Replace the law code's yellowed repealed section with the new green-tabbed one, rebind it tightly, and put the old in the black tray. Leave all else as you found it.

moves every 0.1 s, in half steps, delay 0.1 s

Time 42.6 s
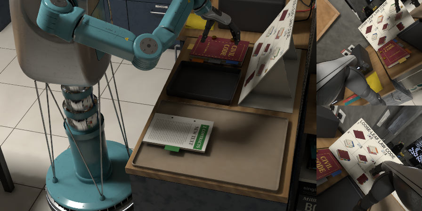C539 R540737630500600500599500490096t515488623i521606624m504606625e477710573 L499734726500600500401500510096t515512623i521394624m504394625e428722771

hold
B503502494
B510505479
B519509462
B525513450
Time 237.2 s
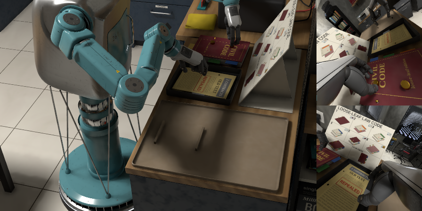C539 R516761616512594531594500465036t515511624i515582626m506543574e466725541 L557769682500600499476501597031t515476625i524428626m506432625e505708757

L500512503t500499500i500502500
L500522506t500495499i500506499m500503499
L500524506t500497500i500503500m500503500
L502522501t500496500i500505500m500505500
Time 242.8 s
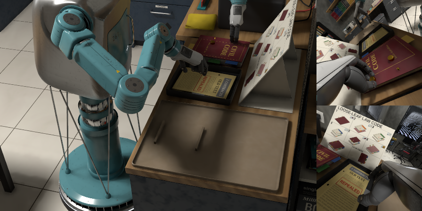C539 R516761616512594531594500465036t515511624i515582626m506543574e466725541 L561774693500600500518500598010t516465624i524440625m506441624e508712753

L500500497500612500500e563500394
L498500499501614498500
L500500500503614500500t500488496i499506498m499504498
L500500500503612500500t500490496i499505498
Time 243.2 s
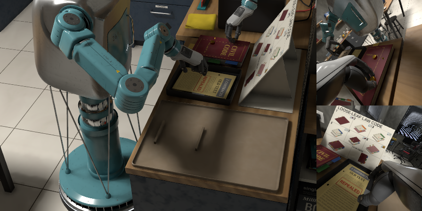C539 R516761616512594531594500465036t515511624i515582626m506543574e466725541 L561774693500600498584500554010t516466624i524440625m507441625e520714732

L501498498503612500500t500491497m500503499e521484419
L500498500503612500500i499505499
L501498498503614500500t500488496i499506498m500504498
L500498500501564498500t500494498i499503499m500502499e506484490
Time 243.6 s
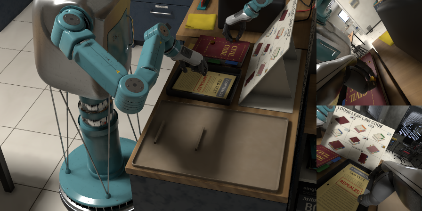C539 R516761616512594531594500465036t515511624i515582626m506543574e466725541 L561774692500600499597500475010t516466624i524440625m506441625e525712715

L502500501501476498500t500501500i500500499m500501500
L500500503501412498500i500499500m500499500
L500500503502390501500t500502500i500499500m500499499
L500500503500388500500i500498500e487506565
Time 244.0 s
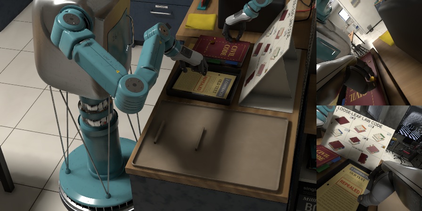C539 R516761616512594531594500465036t515511624i515582626m506543574e466725541 L561774692501600500600499497013t516467624i524438625m506440625e525711715

L499500502500388500500i500499500
L499500502500388500500
L499500502499388502500i500501500
L499498502497388500500e444492610
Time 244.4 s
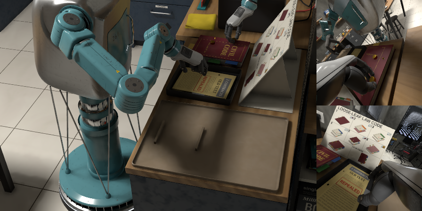C539 R516761616512594531594500465036t515511624i515582626m506543574e466725541 L561774693500600501570499571015t516468624i524437625m506439624e520713732

L499498502498388499500
L497500500498392499500m500499501
L497500500498398499500t500496499i499502500m500501500
L497500500497412500500t500491498i499504499m500504499
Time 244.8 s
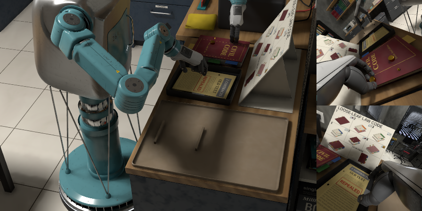C539 R516761616512594531594500465036t515511624i515582626m506543574e466725541 L561774693500600501497499600015t516468624i524438625m506439625e508711753

L497498497497450500500t501487496i499506498m500506497
Lm500505498
L500500497498498499500i499505499m500505498
hold
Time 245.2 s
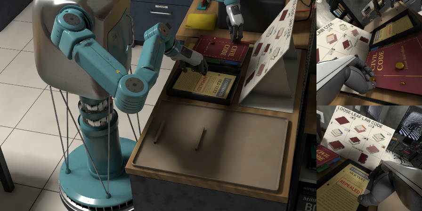C539 R516761616512594531594500465036t515511624i515582626m506543574e466725541 L561774693500600500467500594010t514466623i524440624m507440624e502709760

Lt503488497
L501500498500514500500m499505498
L501500498502550501500
L501500498500584500500
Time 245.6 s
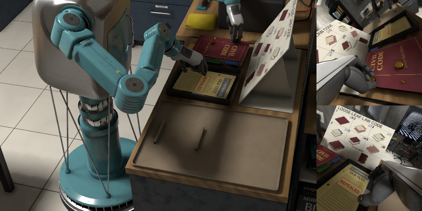C539 R516761616512594531594500465036t515511624i515582626m506543574e466725541 L561774693500600500474500597010t515465624i524440625m506441624e502709760

L501500498500604500500
L500500497500612500500
L500500497500614500500
L500500497499614502500t500489496i499507498m500503499e560498388
